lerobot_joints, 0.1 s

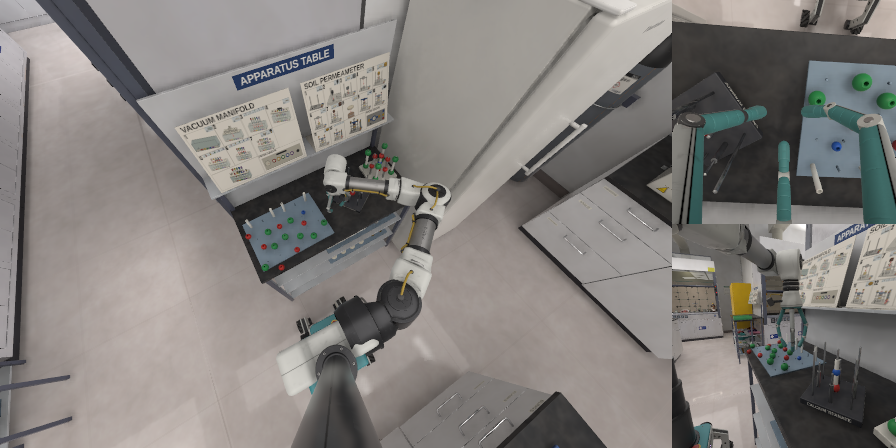R joints 80 58 -86 111 82 -86 -14, 555 -287 145, 3 1 -100, 38 92 2, 51, tips 0 -32 199, 27 16 200, -28 16 200. Torso joints 454. Base. Camera 34 -38 1109, 39 -19 -90, -45 -89 0
{"j1.pos": 80.0, "j2.pos": 57.6, "j3.pos": -85.8, "j4.pos": 110.9, "j5.pos": 81.9, "j6.pos": -86.4, "j7.pos": -14.2, "grip.pos": 29, "thumb_x.pos": 0.0, "thumb_y.pos": -31.6, "thumb_z.pos": 199.3, "index_x.pos": 27.4, "index_y.pos": 15.8, "index_z.pos": 199.5, "middle_x.pos": -27.6, "middle_y.pos": 15.8, "middle_z.pos": 199.6, "t1.pos": 454.4, "forward.pos": 0.0, "left.pos": 0.0, "turn_left.pos": 0.0}

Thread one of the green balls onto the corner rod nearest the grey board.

{"j1.pos": 76.6, "j2.pos": 52.2, "j3.pos": -88.7, "j4.pos": 109.7, "j5.pos": 78.4, "j6.pos": -83.7, "j7.pos": -9.5, "grip.pos": 29, "thumb_x.pos": 0.0, "thumb_y.pos": -31.1, "thumb_z.pos": 199.3, "index_x.pos": 26.9, "index_y.pos": 15.4, "index_z.pos": 199.6, "middle_x.pos": -27.9, "middle_y.pos": 16.0, "middle_z.pos": 199.6, "t1.pos": 456.5, "forward.pos": 0.0, "left.pos": 0.1, "turn_left.pos": 0.0}
